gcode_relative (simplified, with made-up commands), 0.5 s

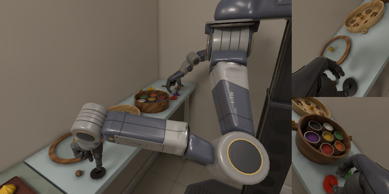R 408 -205 57, 0 1 -100, 93 38 1, 25, tips 15 26 125, 24 67 126, 6 66 126, -10 40 66, -21 39 60. L 397 481 56, 0 0 -100, -93 37 0, 32, tips 15 -23 125, 23 -70 126, 7 -70 125, -10 -40 66, -21 -39 59. Base. Camera 30 731 448, 50 -78 -39, -85 -52 -5

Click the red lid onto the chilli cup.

T1 G91 G1 X0.0 Y0.0 Z-4.6 A0.0 B0.0 C0.0 S22.2
T1 M100 (thumb) 0.1 1.5 0.1
T1 M100 (middle) 0.0 0.1 -1.0
T2 G91 G1 X0.0 Y0.0 Z0.0 A0.0 B0.0 C0.0 S32.5
